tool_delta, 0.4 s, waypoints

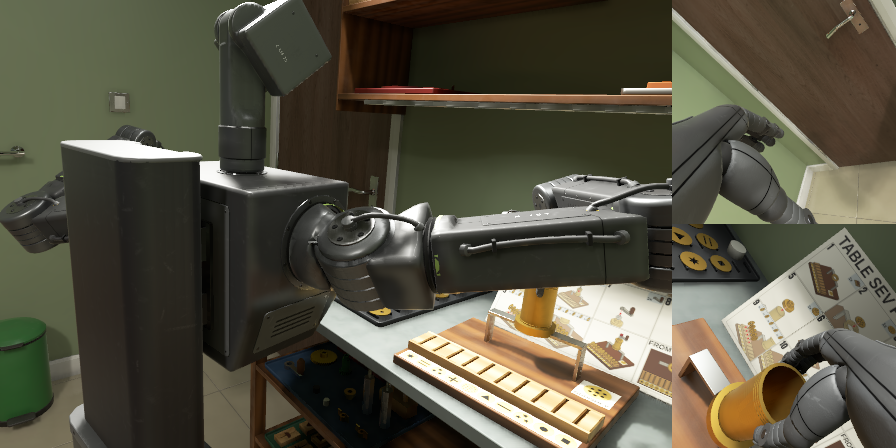R 400 291 785, 0 100 -2, 50 2 87, 50, tips 11 7 105, 20 70 105, 5 70 105, -8 34 49, -18 34 44. L -411 226 1214, 10 94 32, -28 34 -90, 81, tips 13 10 103, 18 -89 104, 3 -90 105, -11 -90 102, -24 -88 86. Base. Camera 1304, 1 24 97, 100 -6 0

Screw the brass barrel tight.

R499501500498501598485t502514499i499491499m500491498r500501498l500500500 L500500500 B500500500
